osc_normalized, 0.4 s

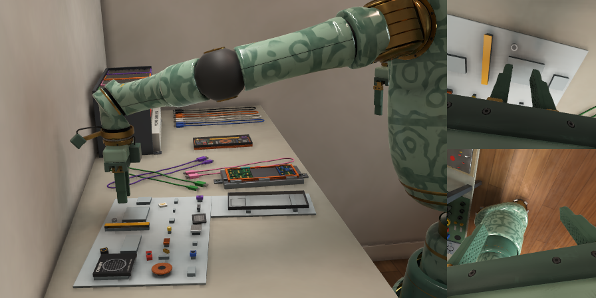R 379 -254 890, -1 0 -100, 0 -100 0, 110. L 505 569 822, 0 -1 -100, 76 -64 1, 28. Base. Camera -504 1121 1285, 73 -61 -31, -65 -76 -3

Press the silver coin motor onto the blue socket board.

[0.000, 0.000, 0.000, 0.000, 0.000, 0.000, -1.00, -0.001, 0.159, -0.129, -0.002, -0.005, -0.027, 0.49, 0.000, 0.000, 0.000]
